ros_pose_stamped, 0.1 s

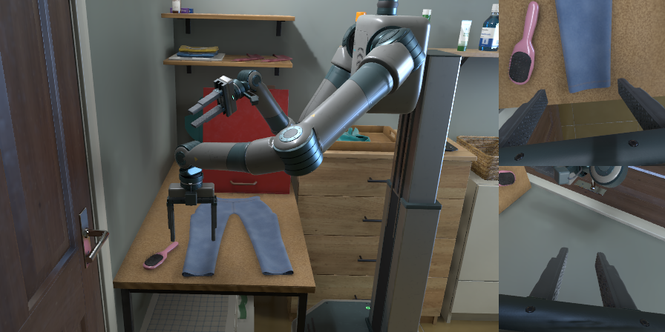R 659 105 1214, 67 64 -38, 10 43 90, 43. L 640 313 898, -1 0 -100, -100 -8 1, 110. Base. Camera 470 1475 1548, 1 -94 -34, -100 -1 2
right_pose: {position: {x: 0.6585, y: 0.1048, z: 1.2139}, orientation: {x: 0.234, y: 0.797, z: 0.482, w: 0.278}}
right_gripper: {position: 0.0432}
left_pose: {position: {x: 0.6403, y: 0.3131, z: 0.8982}, orientation: {x: 0.733, y: -0.680, z: -0.002, w: 0.004}}
left_gripper: {position: 0.1098}
base: {forward: 0.0000, left: 0.0000, turn_left: 0.000}

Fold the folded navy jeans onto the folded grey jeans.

right_pose: {position: {x: 0.6583, y: 0.0750, z: 1.1673}, orientation: {x: 0.301, y: 0.814, z: 0.428, w: 0.252}}
left_pose: {position: {x: 0.6403, y: 0.3131, z: 0.8908}, orientation: {x: 0.733, y: -0.680, z: -0.002, w: 0.004}}
left_gripper: {position: 0.1038}
